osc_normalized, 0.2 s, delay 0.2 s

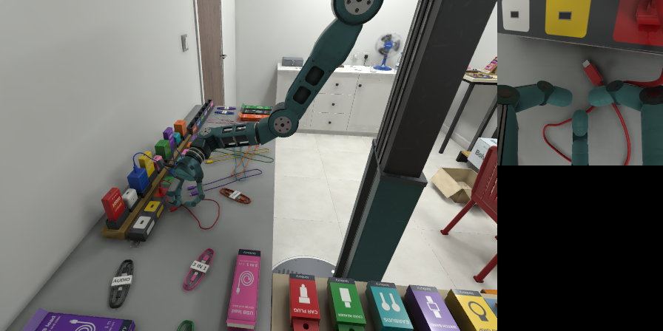R 500 210 24, 8 50 -86, -21 -84 -50, 20, tips 0 -19 136, 16 9 137, -16 9 136. Base. Camera 107 762 580, 24 -81 -53, -96 -30 1

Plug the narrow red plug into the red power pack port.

[0.000, 0.000, 0.000, 0.000, 0.000, 0.000, 0.72, 0.000, 0.000, 0.000, 0.000, 0.000, 0.000, 0.000, 0.000, 0.000, 0.000, 0.000, 0.000]
